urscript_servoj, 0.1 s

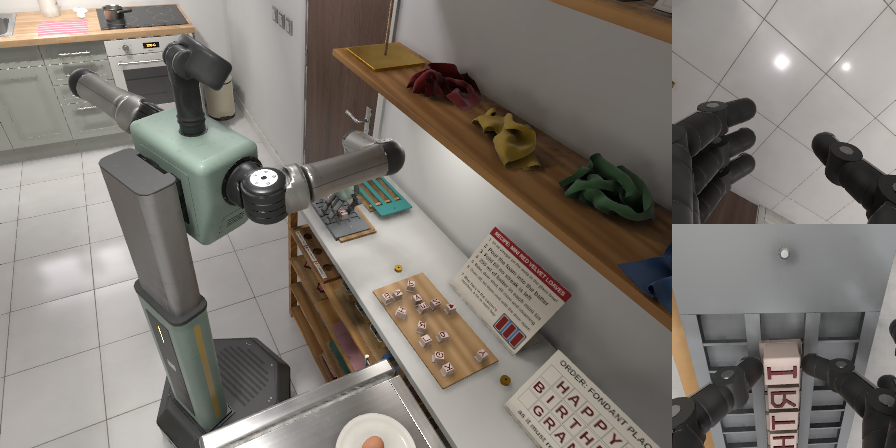R joints 95 25 -115 90 -65 8 -5, 547 -122 72, -4 6 -100, -94 34 5, 26, tips 0 -24 144, 23 79 145, 0 20 145, -23 78 145. L joints 46 98 -88 84 -49 9 0, 250 699 -5, -1 0 -100, -19 98 1, 40, tips 0 29 145, 23 -28 147, 0 -28 147, -23 -28 147. Torso joints 804. Base. Camera -474 -857 1104, 60 45 -66, 64 -76 6
servoj([1.6643, 0.4302, -2.0007, 1.5621, -1.1385, 0.1443, -0.0907]) # right
rq_move(202) # right
set_thumb([0.000, -0.024, 0.144]) # right
set_index([0.023, 0.079, 0.145]) # right
set_middle([0.000, 0.020, 0.145]) # right
set_ring([-0.023, 0.078, 0.145]) # right
servoj([0.8085, 1.7175, -1.5423, 1.4660, -0.8585, 0.1646, 0.0045]) # left
rq_move(174) # left
set_thumb([0.000, 0.029, 0.145]) # left
set_index([0.023, -0.028, 0.147]) # left
set_middle([0.000, -0.028, 0.147]) # left
set_ring([-0.023, -0.028, 0.147]) # left
set_torso([0.804])
set_base([0.000, 0.000, 0.0000])

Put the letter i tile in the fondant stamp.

servoj([1.6644, 0.4296, -2.0005, 1.5612, -1.1387, 0.1450, -0.0913]) # right
rq_move(192) # right
set_thumb([0.000, -0.025, 0.144]) # right
set_index([0.023, 0.091, 0.138]) # right
set_middle([0.000, 0.023, 0.146]) # right
set_ring([-0.023, 0.090, 0.138]) # right
set_index([0.023, -0.027, 0.147]) # left
set_middle([0.000, -0.027, 0.147]) # left
set_ring([-0.023, -0.027, 0.147]) # left
set_base([0.000, 0.000, 0.0001])
